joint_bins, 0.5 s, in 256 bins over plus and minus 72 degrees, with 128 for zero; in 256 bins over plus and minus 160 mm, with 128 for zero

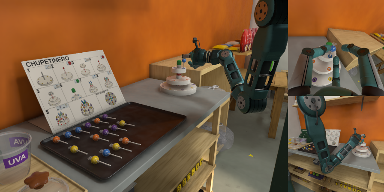R joints 22 2 127 59 -60 64, 572 -86 1025, 96 -22 -20, -26 -95 -19, 35, tips 0 -26 153, 23 13 153, -23 13 153. Torso joints 622. Base. Camera -361 793 1237, 80 -50 -33, -53 -85 -1

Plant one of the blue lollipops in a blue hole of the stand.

114 169 129 74 78 225 61 128 128 128 128 128 128 128 128 128 128 128 128 128
